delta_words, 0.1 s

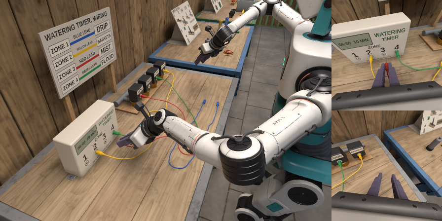R 192 548 1217, -32 78 54, 86 0 51, 34. L -175 627 645, -67 67 31, 42 -1 91, 12. Base. Camera 691, 0 59 81, 100 1 0

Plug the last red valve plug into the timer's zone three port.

R right 0 L left 18 down 10 away 3 ccw 3 tipleft 1 close 12 B500500500
